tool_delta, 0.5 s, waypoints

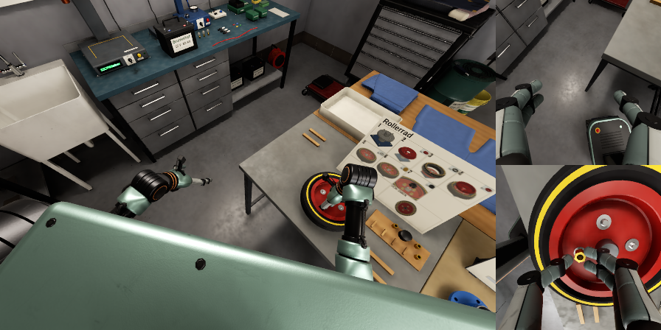R 314 697 238, 0 100 0, 83 0 55, 15, tips 0 -16 146, 12 16 147, -12 16 146. L -211 646 342, 25 79 56, 92 0 -40, 107, tips 0 63 145, 12 -61 147, -12 -62 147. Base. Camera 797, 0 86 51, 100 0 0

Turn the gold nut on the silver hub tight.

R497502500500500373501t500499500i500499500m500500500 L500500500500500500499t500500500i500500500m500500500 B500500500
